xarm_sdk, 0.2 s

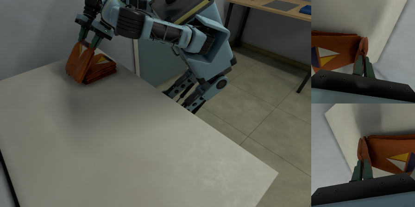R 619 -90 987, 48 46 -75, -66 -37 -65, 6. L 557 19 990, 64 19 -75, 66 37 66, 6. Base. Camera 473 999 1443, -18 -72 -67, -97 25 0
right.set_servo_cartesian([619.4, -89.9, 986.8, -138.8, 7.4, -54.3])
right.set_gripper_position(50)
left.set_servo_cartesian([557.0, 19.4, 990.1, 138.7, 6.4, 113.6])
left.set_gripper_position(49)
base.move(0.0, 0.0, 0.0)

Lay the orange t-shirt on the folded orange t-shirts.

right.set_servo_cartesian([602.9, -99.8, 973.7, -137.9, 7.3, -53.9])
right.set_gripper_position(46)
left.set_servo_cartesian([540.7, 9.8, 976.8, 137.9, 6.3, 113.5])
left.set_gripper_position(47)
base.move(0.1, 0.1, 0.0)
